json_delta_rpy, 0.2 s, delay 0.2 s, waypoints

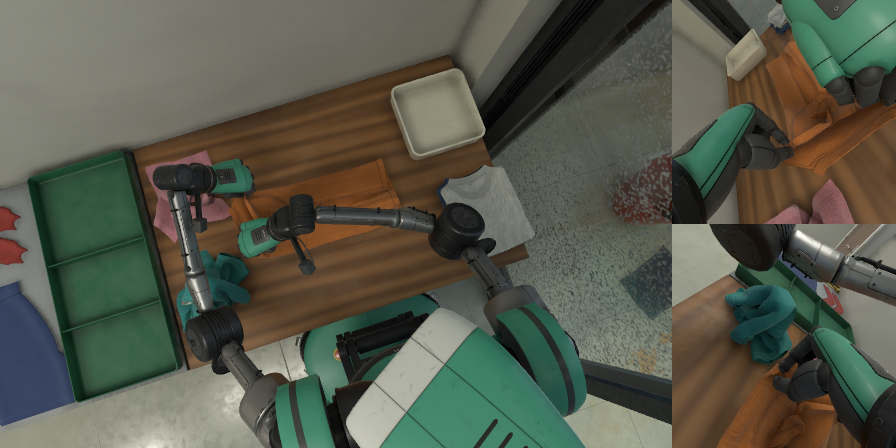R 429 230 106, -1 10 -100, 1 100 10, 0, tips 14 35 124, 17 49 125, 6 45 63, -10 43 56, -22 42 51. L 574 229 106, 0 5 -100, 0 100 5, 0, tips 15 -43 125, 16 -57 126, 6 -45 63, -10 -43 56, -22 -42 51. Base. Camera 268 96 1164, 16 -5 -99, -31 -95 0

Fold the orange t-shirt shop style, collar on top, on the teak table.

{"right": {"position": {"x": 1.0, "y": 0.8, "z": -1.0}, "rotation": {"roll": -0.3, "pitch": 0.1, "yaw": 0.0}, "thumb": {"thumb_x": 2.3, "thumb_y": 16.1, "thumb_z": -5.1}, "index": {"index_x": 3.2, "index_y": -16.5, "index_z": -7.5}, "middle": {"middle_x": 0.0, "middle_y": 0.1, "middle_z": 0.0}, "ring": {"ring_x": -0.2, "ring_y": 0.3, "ring_z": -0.2}, "little": {"little_x": 0.9, "little_y": -1.3, "little_z": 1.7}}, "left": {"position": {"x": 0.3, "y": -1.2, "z": -1.4}, "rotation": {"roll": -0.3, "pitch": -0.2, "yaw": 0.0}, "grip": 0.01, "thumb": {"thumb_x": 1.9, "thumb_y": -15.7, "thumb_z": -5.7}, "index": {"index_x": 2.9, "index_y": 17.8, "index_z": -6.7}, "middle": {"middle_x": 0.0, "middle_y": 0.1, "middle_z": 0.2}, "ring": {"ring_x": 0.0, "ring_y": 0.4, "ring_z": 0.2}, "little": {"little_x": 0.8, "little_y": 1.0, "little_z": 0.6}}, "base": {"forward": -0.3, "left": 0.8, "turn_left": 0.0}}
